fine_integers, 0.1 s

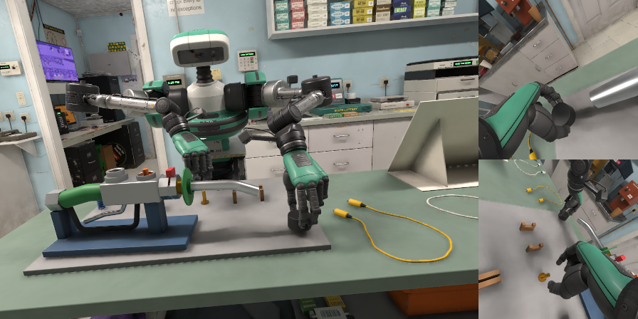R 501 0 91, -1 0 -100, 75 66 -1, 23, tips 15 20 124, 15 73 125, 6 43 74, -10 40 66, -22 39 59. L 704 230 53, 1 0 -100, -98 -21 -1, 44, tips 15 -13 124, 24 -72 126, 6 -73 125, -10 -41 65, -21 -39 59. Base. Camera 1233 111 329, -97 0 -26, 2 100 -9
50125,7,9059,-12977,-28492,9,2322,1504,2017,12447,1522,7335,12523,587,4343,7395,-1004,3973,6598,-2155,3914,5939,70386,22991,5286,-24436,19716,-127,4412,1504,-1338,12438,2375,-7245,12568,616,-7255,12485,-965,-4058,6496,-2142,-3913,5883,0,0,0

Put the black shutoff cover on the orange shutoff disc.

50102,-1,9077,-12979,-28494,6,2331,1502,2022,12445,1505,7242,12523,578,4363,7427,-1005,3963,6548,-2131,3914,5941,70345,22925,9936,-24266,19930,-123,2785,1904,-5638,11139,2175,-5045,11868,516,-5355,11785,-965,-4058,6196,-2030,-3911,5663,5,3,3
